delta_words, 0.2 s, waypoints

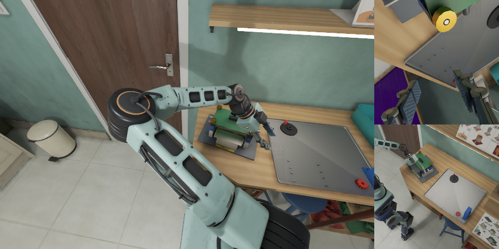R 345 549 375, 68 71 -18, 47 -24 85, 58. Base. Camera 736, 0 77 64, 100 0 0

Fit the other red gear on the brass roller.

R right 53 down 3 near 25 tipnear 1 cw 1 tipleft 1
